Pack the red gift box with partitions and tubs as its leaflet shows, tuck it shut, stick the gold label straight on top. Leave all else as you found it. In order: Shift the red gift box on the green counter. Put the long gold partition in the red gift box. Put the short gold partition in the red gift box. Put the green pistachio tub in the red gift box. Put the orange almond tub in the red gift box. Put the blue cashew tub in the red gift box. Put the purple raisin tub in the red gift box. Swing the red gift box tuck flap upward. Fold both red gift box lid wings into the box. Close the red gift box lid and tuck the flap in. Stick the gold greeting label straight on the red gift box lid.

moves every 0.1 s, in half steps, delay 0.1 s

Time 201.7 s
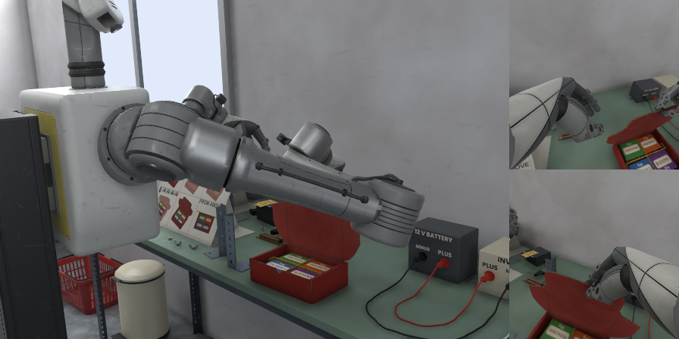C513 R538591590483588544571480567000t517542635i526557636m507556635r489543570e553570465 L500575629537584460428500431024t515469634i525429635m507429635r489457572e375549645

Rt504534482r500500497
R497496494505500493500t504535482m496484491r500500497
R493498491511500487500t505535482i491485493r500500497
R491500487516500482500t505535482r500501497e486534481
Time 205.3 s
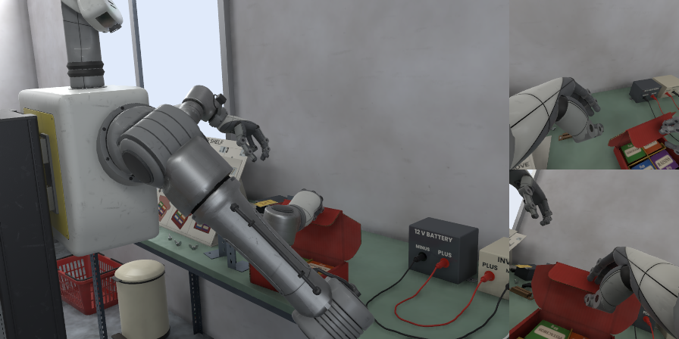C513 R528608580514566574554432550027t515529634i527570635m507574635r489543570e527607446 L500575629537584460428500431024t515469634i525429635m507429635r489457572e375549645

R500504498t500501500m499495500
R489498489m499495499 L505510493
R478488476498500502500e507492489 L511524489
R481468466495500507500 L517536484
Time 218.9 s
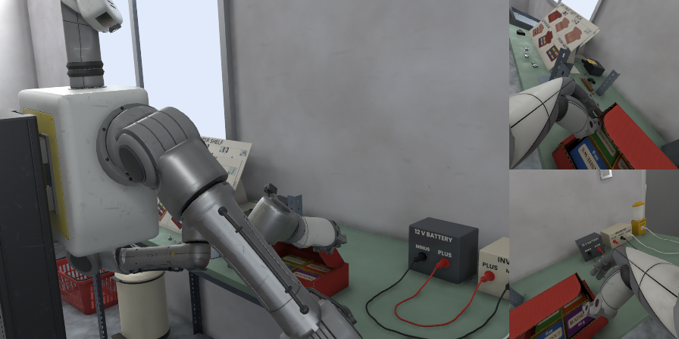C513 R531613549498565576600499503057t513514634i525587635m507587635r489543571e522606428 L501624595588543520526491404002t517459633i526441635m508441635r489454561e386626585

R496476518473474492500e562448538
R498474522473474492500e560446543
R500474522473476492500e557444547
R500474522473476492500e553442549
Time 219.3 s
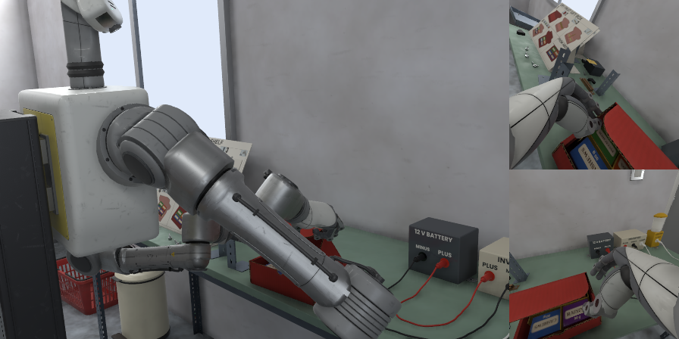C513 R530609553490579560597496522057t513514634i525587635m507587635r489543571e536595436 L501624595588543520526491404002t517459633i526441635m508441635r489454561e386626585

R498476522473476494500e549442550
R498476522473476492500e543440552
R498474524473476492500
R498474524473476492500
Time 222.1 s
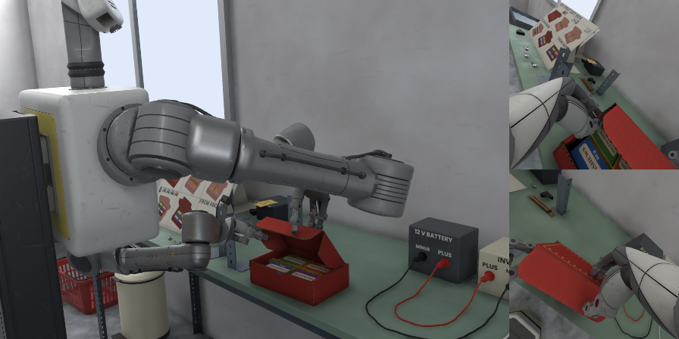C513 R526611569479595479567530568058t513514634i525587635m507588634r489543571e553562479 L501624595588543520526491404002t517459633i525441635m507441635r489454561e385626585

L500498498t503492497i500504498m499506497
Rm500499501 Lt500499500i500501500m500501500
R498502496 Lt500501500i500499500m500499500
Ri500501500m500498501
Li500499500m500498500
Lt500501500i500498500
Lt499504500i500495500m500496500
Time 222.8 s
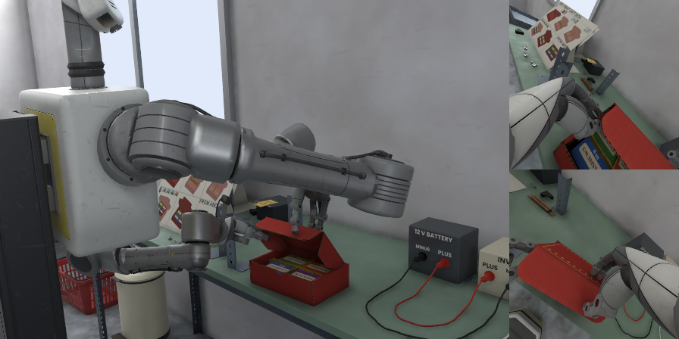C513 R526612569479595478567530568058t513514634i526588635m507588636r489543571e553562479 L501624595588543519525491404006t517461633i525439635m507440635r489454561e385626585

Lt498509500i500489500m500490500r500502504
Ri500499500 Li500491500r500501506
Lt499504500i500495500r500501506
Lr500501506
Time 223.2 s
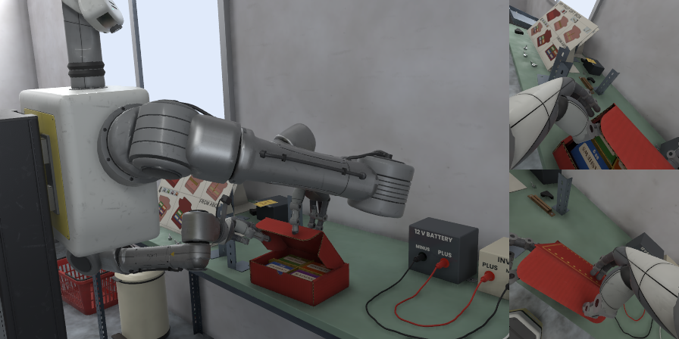C513 R526612569479595478567530568058t513514634i526588635m507588636r489543571e553562479 L501624595588543519525491404024t515470634i525429635m507430635r489455565e385626585

Rm500499500 Lt500499501
Lr500501503
hold
L492496497
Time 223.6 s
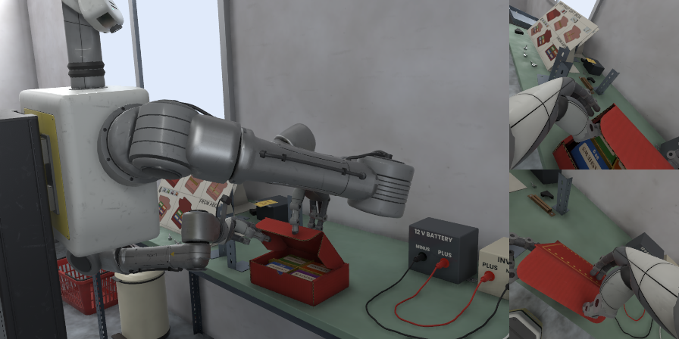C513 R526612569479595478567530568058t513514634i525587635m507588636r489543571e553562479 L501624595588543519525491404024t515469634i525429635m507429635r489456571e385626586

L475486492
L455476490
Rm500499499 L437468488502500504500e458492502
L433464492503500510500e463490507
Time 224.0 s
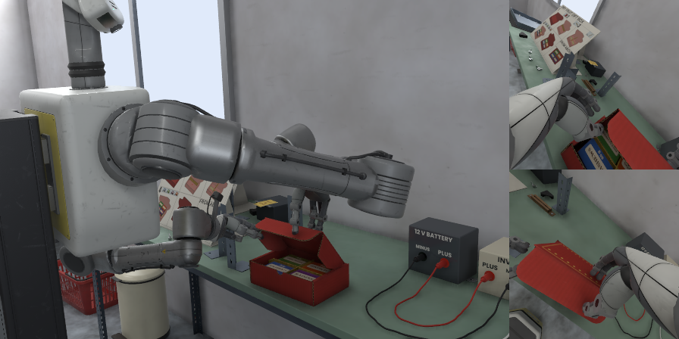C513 R526612569479595478567531568058t513514634i525587635m507588636r489543571e553562479 L494621594588544519525491404024t515469635i525429635m507429635r489457571e381625585

L444464503504502522500e485492513
R497506494502500496500 L457466514507502533500e509498511
R491522489511500489500 L466468519507502537500e523508490
R484536481518500482500m500499501 L470470519507500537500e531516469
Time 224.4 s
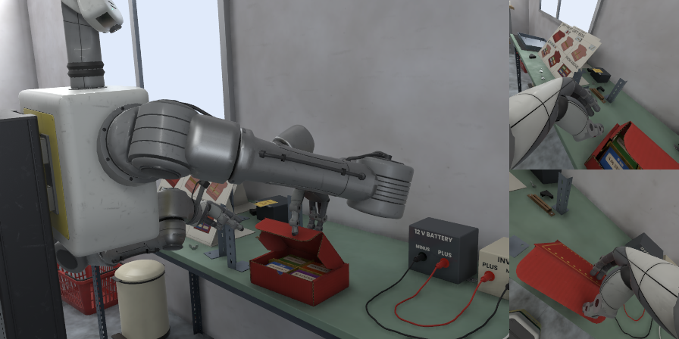C513 R526613569481596480567528569058t513514634i525587635m507587634r489543571e553562479 L482614595579558520525499403024t515469635i525429635m507429635r489457571e376624587

R484538479524500478500 L471470517509500537500e539520460
R486536483526500476500m500500501 L472470519509502537500e545518462
R491536491524500478500 L472472521508500539500e553518465
R496532496520500482500t500502500 L472474523507500537500e556510475
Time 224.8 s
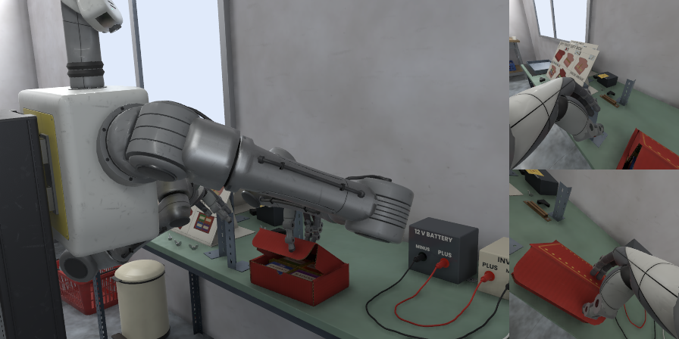C513 R524620566498600497570504571059t512512634i525587635m507587635r489543571e551571472 L475608600560576523522512403024t515469635i525429635m507429635r489457571e383627580

R498528500515500487500t500503500 L474474520507500537500e558510477
R500526502511500489500 L476476518509500535500e558512456
R502522504507500493500t501504500 L477480514507500530500e553512445
R502518504506500495500t501505500m500500501 L481484512504500524500e544508454
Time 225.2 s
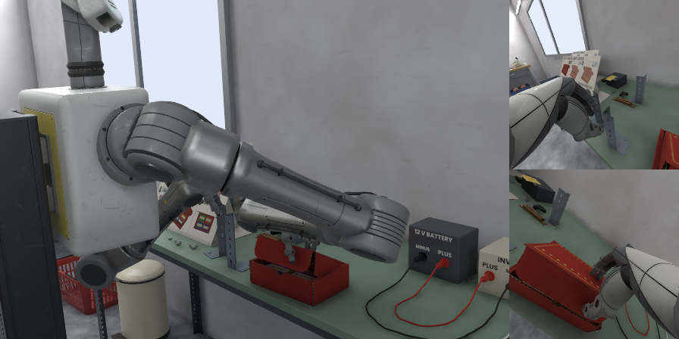C513 R524626567508599507569489571060t512511634i525587635m507587635r489543571e548578469 L468604605539588527517522404024t515469635i525429635m507429635r489457571e394630572

R502512502t501506500 L487488509504500518500e533504469
L493494507503500512500e520502482
Rt501507500 Le509500491
Rt501508500 L498498500
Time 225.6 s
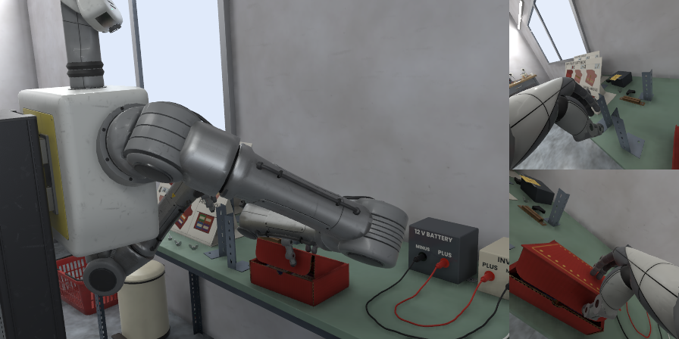C513 R525627567509599509569487571061t512511634i525587635m507588636r489543571e547580468 L465602606528592529514526404024t515469635i525429635m507429635r489457571e401631565

hold
Rt501509500
Rm500499500
Rt501509500
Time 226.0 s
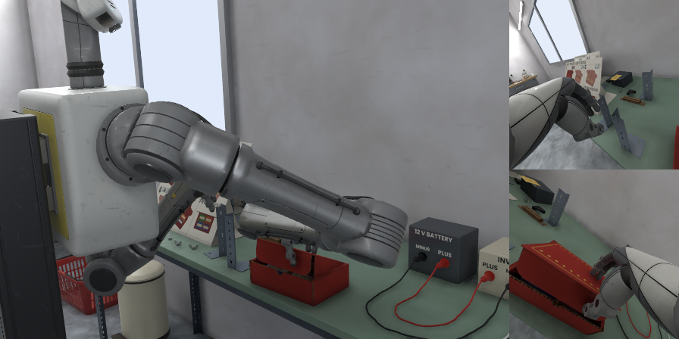C513 R525627567509599509569487571060t512512634i525587635m507588636r489543571e547580468 L465602606528591529514526404024t515469635i525429635m507429635r489457571e401631564

L500498502
Rt501509500
L500500500
hold
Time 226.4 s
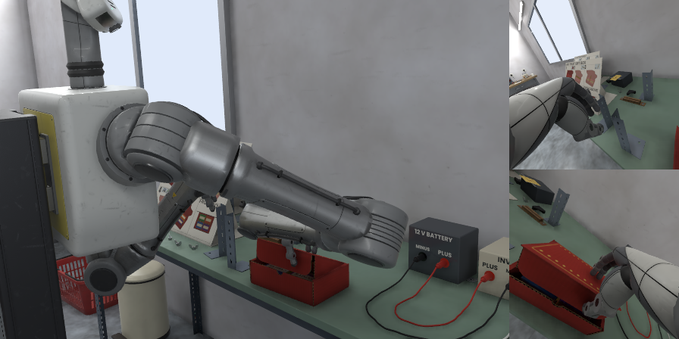C513 R525627567509599509569487571058t512514634i525587635m507588635r489543571e547580468 L465602607528591529514526404024t515469635i525429635m507429635r489457571e402631565

Rt501508499
hold
R500504500500502500500m499499500
R500508498502504498500i500501500
R500510498
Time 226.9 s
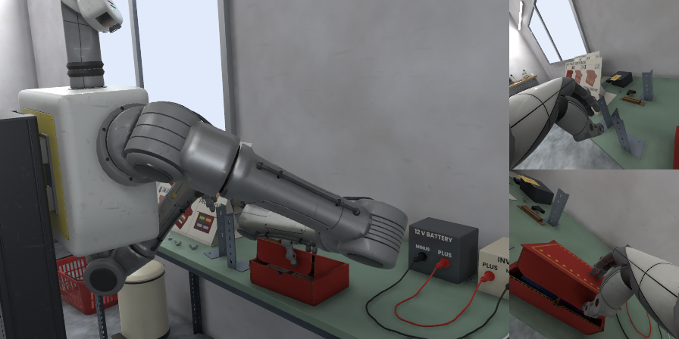C513 R525628567510599510570486570058t513515634i526587635m507589635r489543571e547580468 L466602607528591529514526404024t515469635i525429635m507429635r489457571e401631564

R500510498m499497500
R498510496500500500500
R495512494502500500500t501507499
R495514492500502500500m500496501
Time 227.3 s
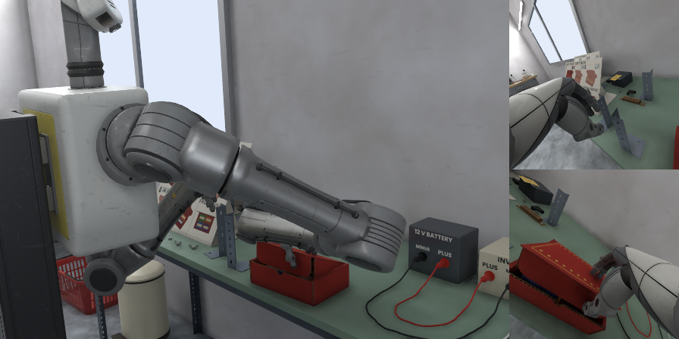C513 R524629567512599511569484570059t513515634i526588635m507590635r489543571e547582467 L466602607528591529514526404024t515469635i525429635m507429635r489457571e401631564

R493512493t501506499i500499500m500495501
R495508494
Ri500498500m500492500
Rt501505500
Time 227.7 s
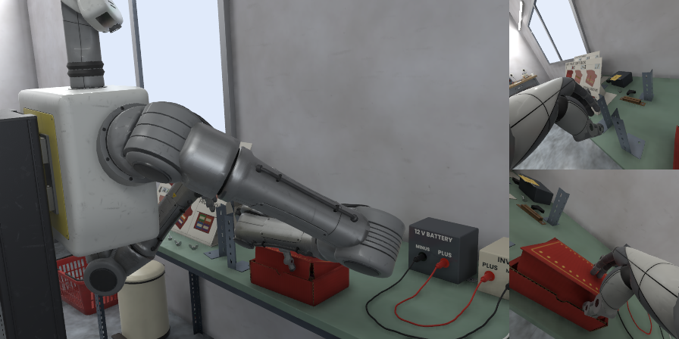C513 R523630566512599512570483570059t513515634i526589635m507592636r489543571e546583466 L466602607528591529514526404024t515469635i525429635m507429635r489457571e401631564

Ri500498500m500490499
R500506498t500503500i500499500m499491499
R502508500494500505500t500500501i500503500m499494499
R502510502491500509500t500499500e507488507
R504506502485500515500i500503500e511478513
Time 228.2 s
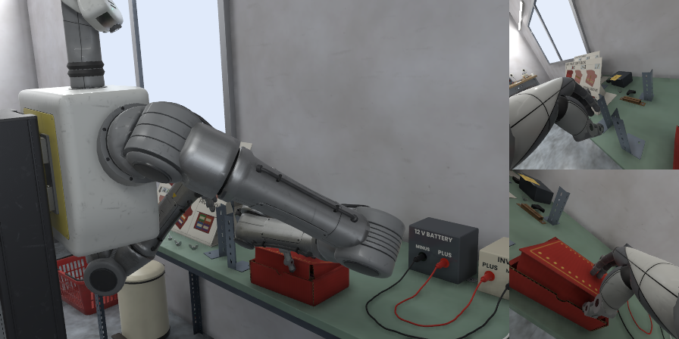C513 R523631566512599511570484570060t513514634i526589635m507591635r489543571e546583467 L466602607528591529514526404024t515469635i525429635m507429635r489457571e401631564

R502502500480502522500t500500499
R502500500476502524500t500501500
R500498500476500524500m500498501
R500500500476500522500t500499500
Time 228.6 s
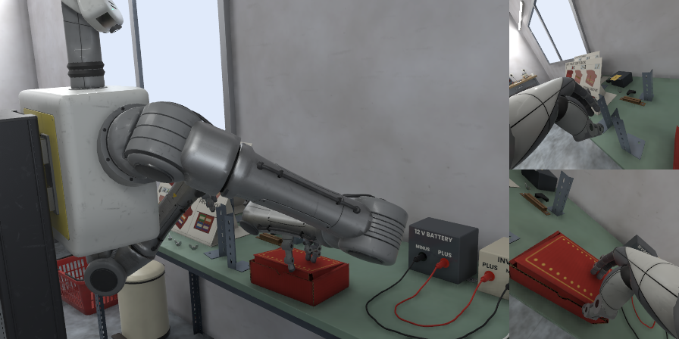C513 R524632566498600497571503570062t512512634i526591635m506588635r489543571e548579470 L466602607528591529514526404024t515469635i525429635m507429635r489457571e402631564

R500502500480500520500t500498500m500501501
R498500500487500513500m500502500
R498500500495500507500m500504499
Rt500499500i500497500
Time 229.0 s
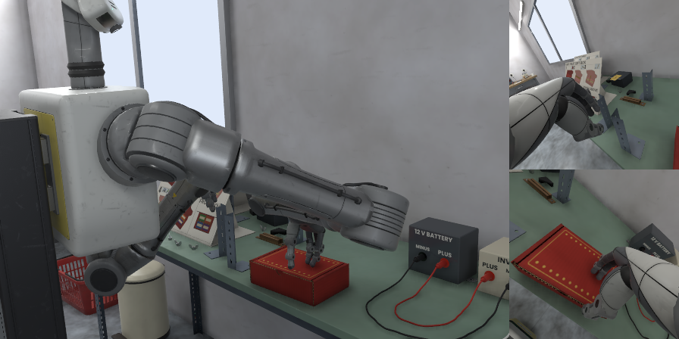C513 R523632566484597484569523569064t512511634i526594635m506588636r489543571e549575474 L466602607528591529514526404024t515469635i525429635m507429635r489457571e402631564

hold
Rm500501500
R498504498494500505500
R498508500489500509500i500497500
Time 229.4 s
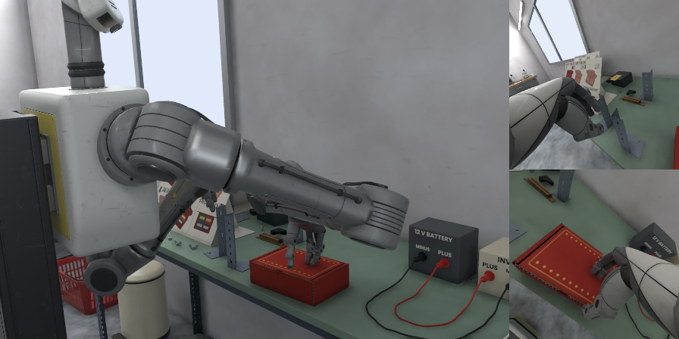C513 R523632566483597483569524568066t512510634i526592635m506592635r489543571e549574474 L466602607528591529514526404024t515469635i525429635m507429635r489457571e402631564

hold
R498504498496498504500i500499501
hold
R498506496498500500500
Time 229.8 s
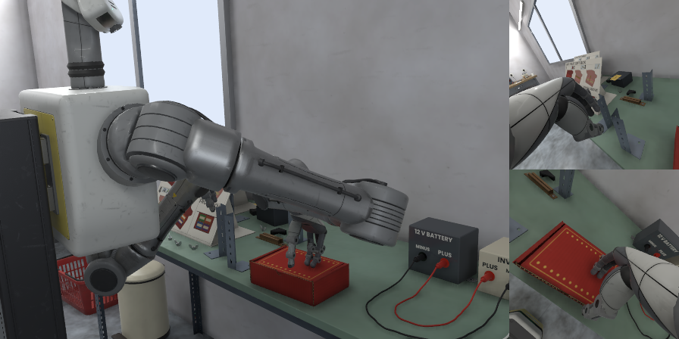C513 R524632566479595479567530568065t512510634i525591635m506592635r489543571e549573475 L466602607528591529514526404024t515469635i525429635m507429635r489457571e402631564

R496506496
hold
Ri500501500
hold
R498498498500500500500
R498490498498500502500
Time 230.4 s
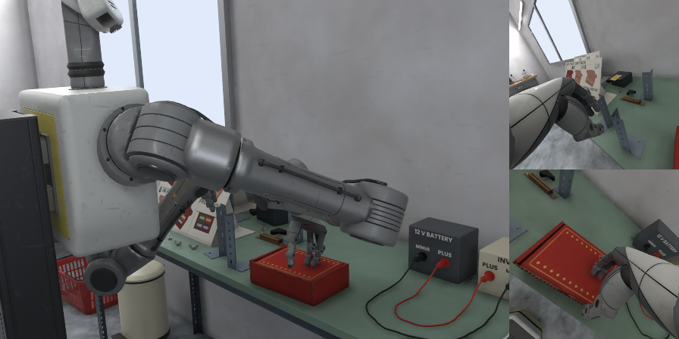C513 R523632566479596479568529567065t512510634i525591635m506592635r489543571e549573475 L466602607528591529514526404024t515469635i525429635m507429635r489457571e402631564

R498478498
R498456498
R498438500
R499420506
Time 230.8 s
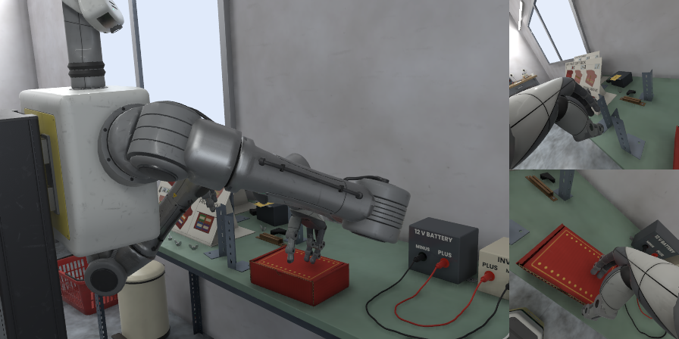C513 R523627565478595479568530567066t512510634i525591636m506592635r489543571e550571475 L466602607528591529514526404024t515469635i525429635m507429635r489457571e402631564

R501408510
R501412512e512444525
R499426512
R499444508
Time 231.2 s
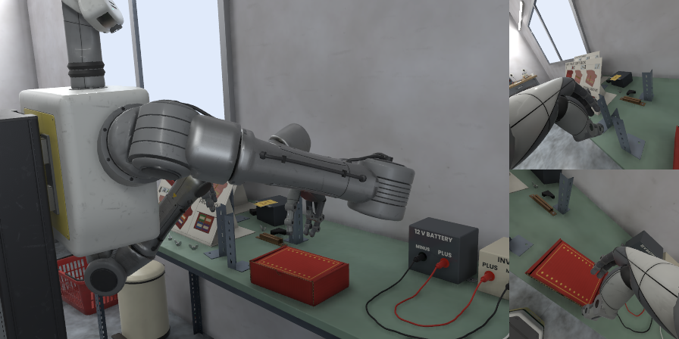C513 R523609567478595479568530567066t512510634i525591636m506592635r489543571e553561479 L466602607528591529514526404024t515469635i525429635m507429635r489457571e402631564

R498460504
R498476502
hold
hold
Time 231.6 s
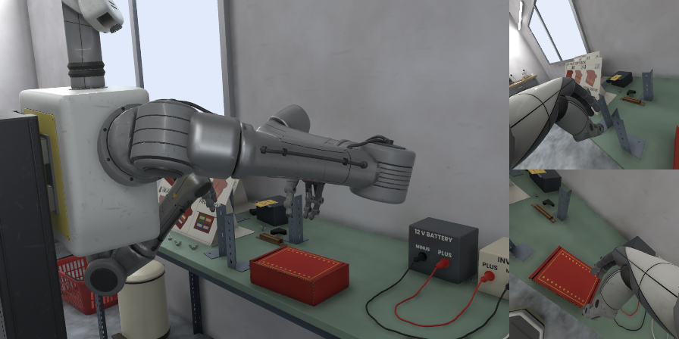C513 R523600569478595479568531567066t512510634i525591636m506592635r489543571e554556481 L466602607528591529514526404024t515469635i525429635m507429635r489457571e402631564

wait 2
L498498500
L497500506502500500500
L492502517506500501500
L485504532508502501500
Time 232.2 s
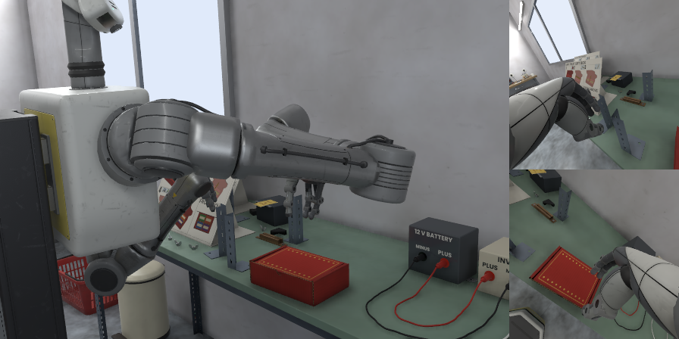C513 R523600569478595478568531567066t512510634i525591636m506592635r489543571e554556481 L465602607528591529514526405024t515469635i525429635m507429635r489457571e401631565

L478504548510502503500e453496534
R498498500 L471504561514502503500e438492548
L466504571518504504500e422486551
L459498582520506504500e411478556
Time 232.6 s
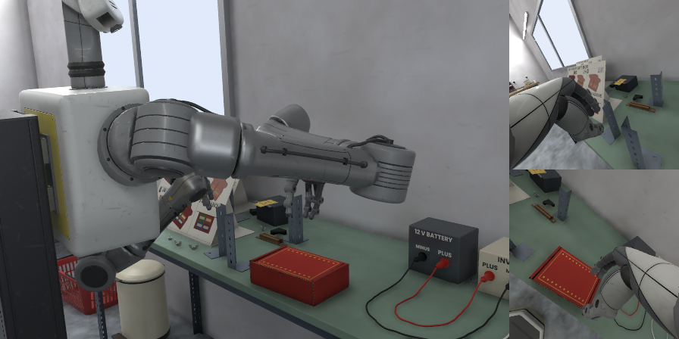C513 R523600569478595479568531567066t512510634i525591636m506592635r489543571e554556481 L462603618527589536512534407024t515469635i525429635m507429635r489457571e391630572

L454492589520508504500e401468561
L450484593522510504500e391456564
L450474593525512506500e386440567
L450464591525516506500e384426569
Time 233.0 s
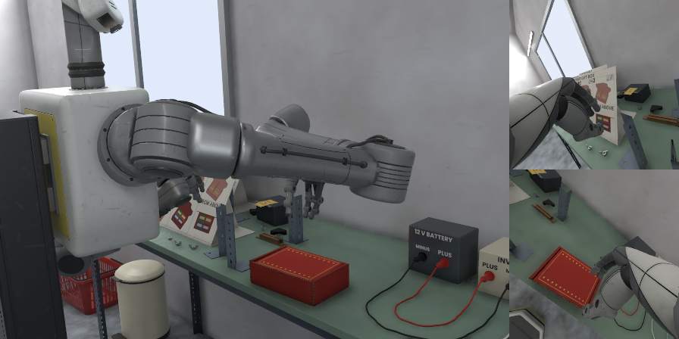C513 R523600569478595479568531567066t512510634i525591636m506592635r489543571e554556482 L453602638526584547505548412024t515469635i525429635m507429635r489457571e370623585

L454452587525520506500e386412567
L463440578523524506500e392398566
L472432565521526506500e403386561
L483426552519530506500e415378556
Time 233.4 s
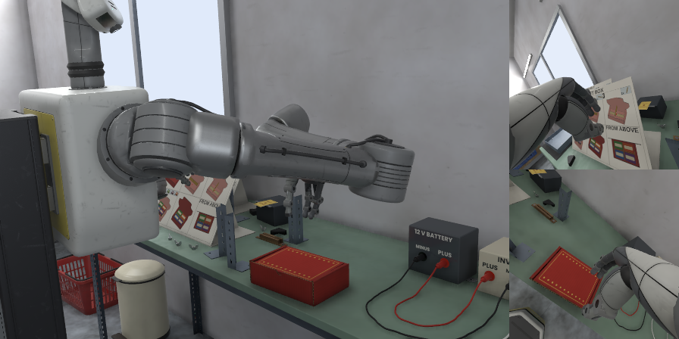C513 R523600569478595478568531567066t512510634i525591636m506592635r489543571e554556482 L444592658529577557490562422024t515469635i525429635m507429635r489457571e346605600

L498422538517532506500e429372555
L510422523513534507500e444366551
L521424508511534507500e460370544
L530428495507534507500e473376539
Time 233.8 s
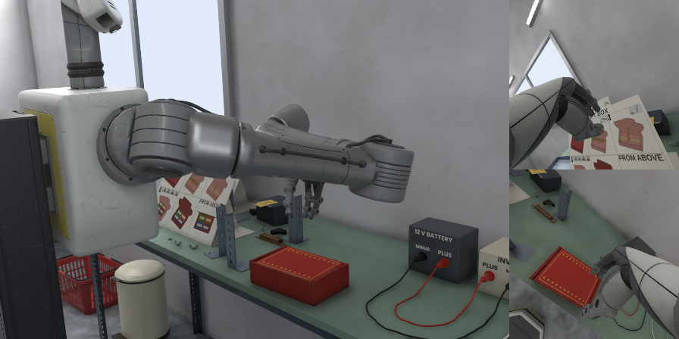C513 R523600569478595478568531567066t512510634i525591636m506592635r489543571e554556481 L443577667539572557469569434024t515469635i525429635m507429635r489457571e330577612

L537434485505534506500e489380535
L540444478501532506500e497388530
L540454472499528506500e506406526
L537462470499526506500e512420521
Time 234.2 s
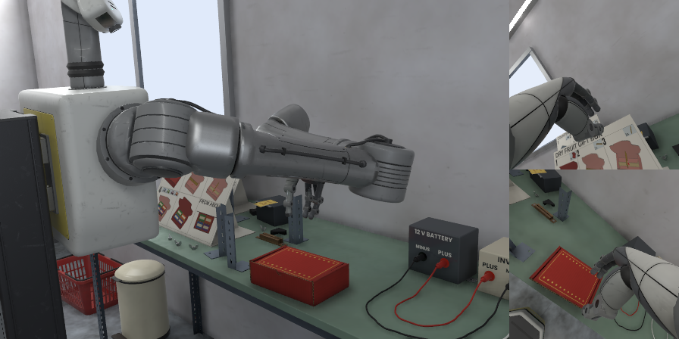C513 R523600569478595478568531567066t512510634i525591636m506592635r489543571e554556481 L451563665548573548450568446024t515469635i525429635m507429635r489457571e326550619

L533470471498522504500e514434519
L526478474498516504500e511450515
L518484478498512502500e513468509
L509490485498508502500
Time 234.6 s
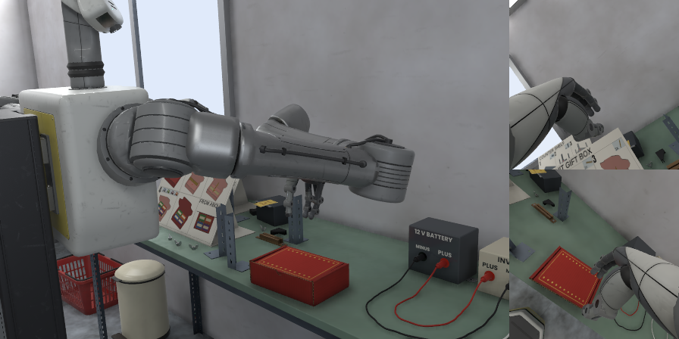C513 R523600569478595478568531567066t512510634i525591636m506592635r489543571e554556481 L459557659552576539439565454024t515469635i525429635m507429635r489457571e329535623

hold
hold
hold
hold
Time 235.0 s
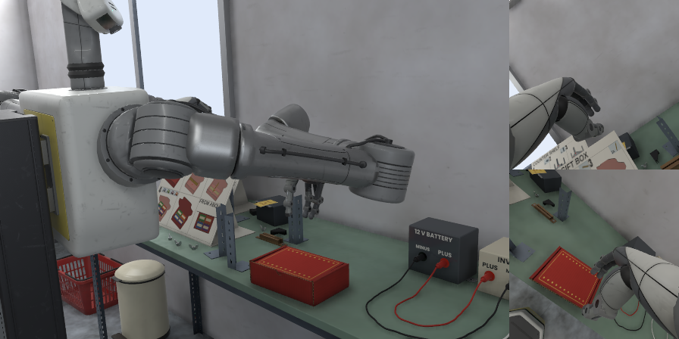C513 R523600569478595478568531567066t512510634i525591636m506592635r489543571e554556481 L460556657553577536437564456024t515469635i525429635m507429635r489457571e329533623

hold
hold
L499496494
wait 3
Rt500499500i500501500m500499500
Rt499495501i498506501m499488497
Rt498488501i495514501m499465478
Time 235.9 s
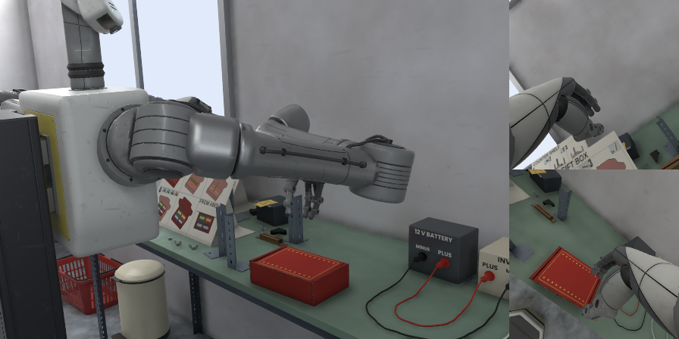C513 R523600569478595478568531567066t512510634i525592636m506592635r489543571e554556481 L460556657553577537437564456024t515469635i525429635m507429635r489457571e329533623

Rt497484500i493515500m500459458
Rt498486498i493513497m501473454
Ri496506498
hold
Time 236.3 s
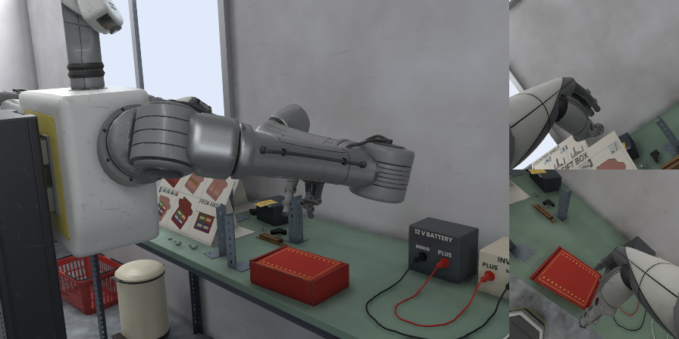C513 R523600569478595478568531567069t509494634i518608636m506548593r489543571e554556481 L460556657553577537437564456024t515469635i525429635m507429635r489457571e329533623

Rm500500496
hold
R500498496500498500500
R500498498498496498500
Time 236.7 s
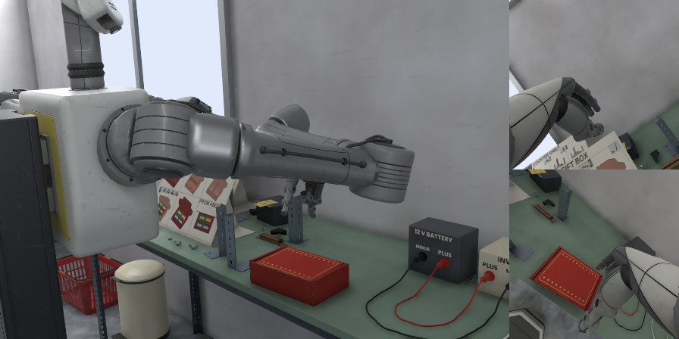C513 R523600569478595478568531567074t509490633i517612634m506547581r489543571e554556481 L460556657553577537437564456024t515469635i525429635m507429635r489457571e329533623

R500498500496492498500
R500500502494484499500
R502500504490478497500
R503498506487472495500
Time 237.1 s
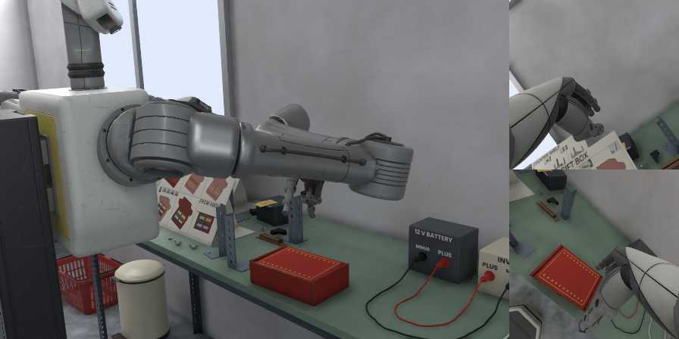C513 R524600570481595474563532571074t509490633i517612634m506547581r489543571e554555483 L460556657552577537437564456024t515469635i525429635m507429635r489457571e329533623

R503496508486466495500
R503494510484460495500
R505494512482454498500e489484535
R505490514480450498500
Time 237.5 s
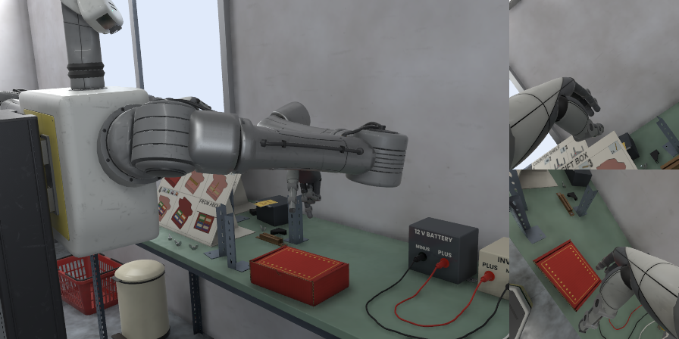C513 R525600571492591460545539580074t509490633i517612634m506547581r489543571e553550489 L460556657552577537437564456024t515469635i525429635m507429635r489457571e329533623

R505488516480444498500
R506486520480440498500 L498498496
R508482521480436500500
R508480523480434502500e480464546
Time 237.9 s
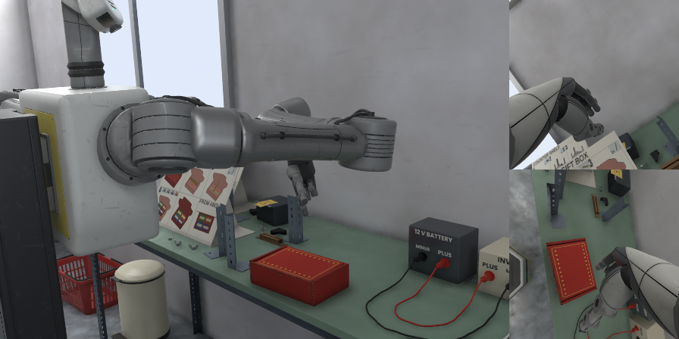C513 R527598575513583446510553584074t509490633i517612634m506547581r489543571e550544498 L460556657552577537437564456024t515469635i525429635m507429635r489457571e329533623

R508476525480430504500e478458546
R507472530480428504500e473458551
R507470533482428506500e470460549
R505468536485426507500e470460549
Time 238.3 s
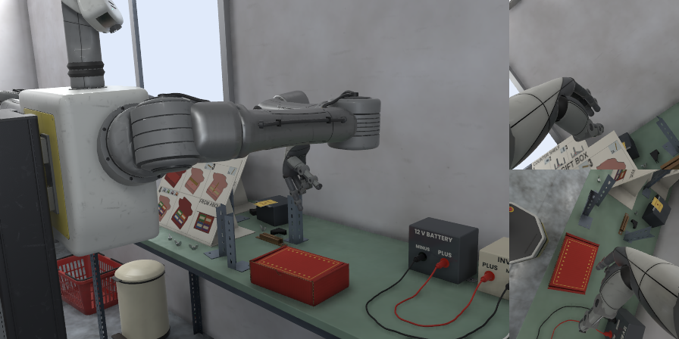C513 R530593581540575448467565569074t509490633i517612634m506547581r489543571e546536508 L460556657552577537437564456024t515469635i525429635m507429635r489457571e329532623

R502468538485426509500e464458547
R500468540487426511500e462458546
R498466542491428513500e462460544
R494466543493430513500e460462542
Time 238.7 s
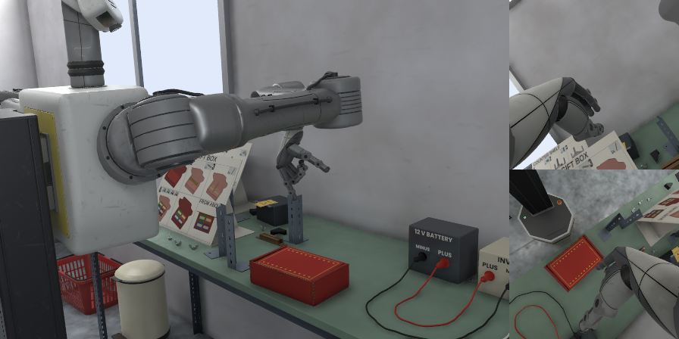C513 R532586591558574467433567532074t509490633i517612634m506547581r489543571e539526517 L460556657552577537437564456024t515469635i525429635m507429635r489457571e329532623

R490464543495432513500e458460540
R488466541497434512500e457460536
R486466539499438512500e459468534
R483468538501442512500e461472530
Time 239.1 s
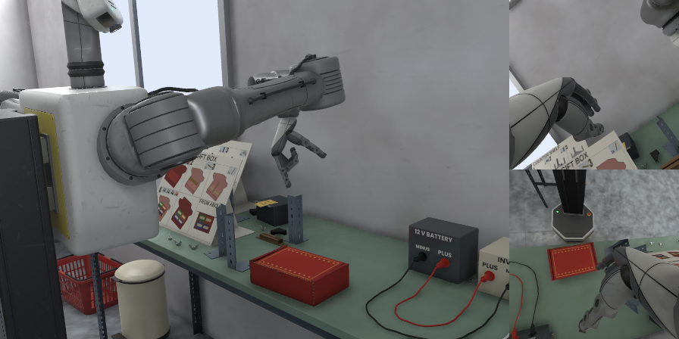C513 R530579602561579495421560490074t509490633i517612634m506547581r489543571e531517525 L460556657552577537437564456024t515469635i525429635m507429635r489457571e329532623

R483468536501446510500e458472528
R481470534503450508500e459476530
R481472532505456508500e464480521
R480474526505460508500e468484521
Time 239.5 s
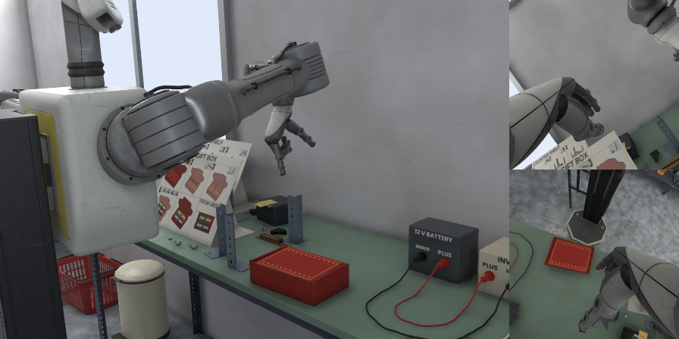C513 R526573612551584519427554459074t509490633i517612634m506547581r489543571e523511530 L460556657552577537437564456024t515469635i525429635m507429635r489457571e329532623

R484476520505466508500e472486519
R485480515505472506500e475490516
R489484513502478504500e475496514
R491488509502484502500e479498514
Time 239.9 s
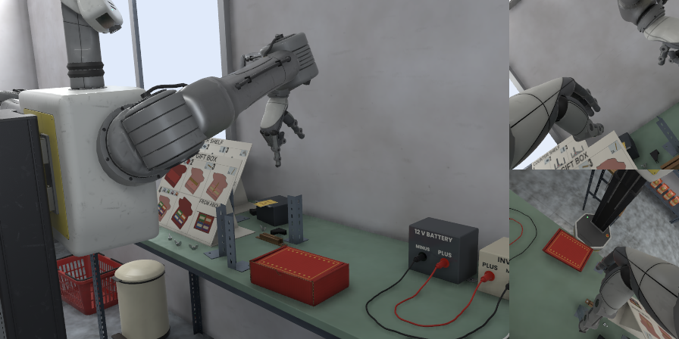C513 R522568619539586533437551442074t509490633i517612634m506547581r489543571e518507533 L460556657552577537437564456024t515469635i525429635m507429635r489457571e329532623

R494492503502492502500e487500509
R496496498
hold
hold
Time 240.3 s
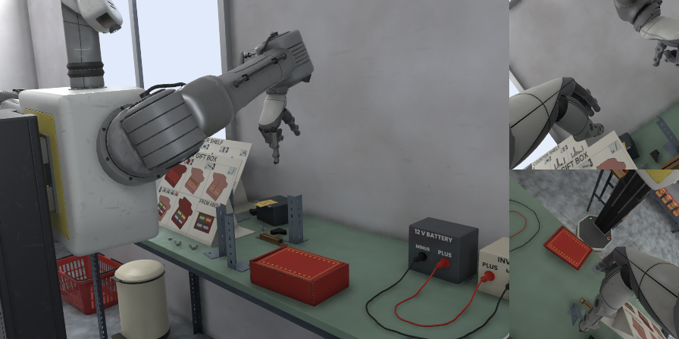C513 R521567621535586537441551438074t509490633i517612634m506547581r489543571e516506534 L460556657553577537437564456024t515469635i525429635m507429635r489457571e329532623

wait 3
R499498494
R501498492
hold
hold
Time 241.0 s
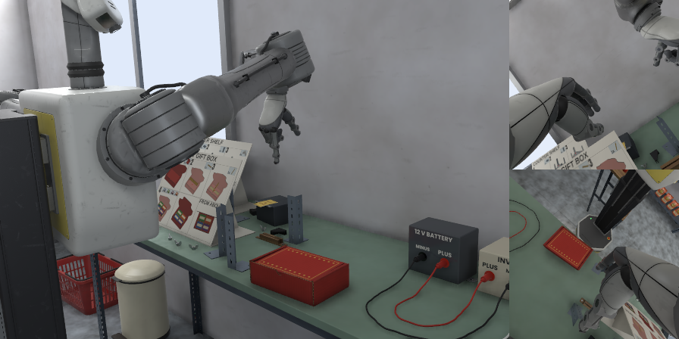C513 R521567620535586537441551438074t509490633i517612634m506547581r489543571e516505534 L460556657553577537437564456024t515469635i525429635m507429635r489457571e329532623

hold
R498498496 B500501500
B501504499
B501510497
B502516495
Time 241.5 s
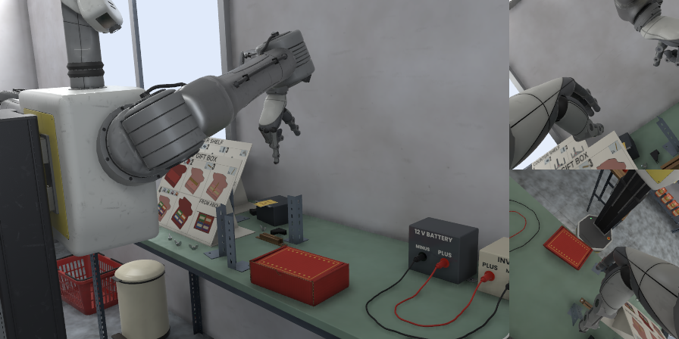C513 R521567621535586537440551438074t509490633i517612634m506547581r489543571e516506534 L460556657553577537437564456024t515469635i525429635m507429635r489457571e329532624

B503522493
B504528492
B504533490
B505538489
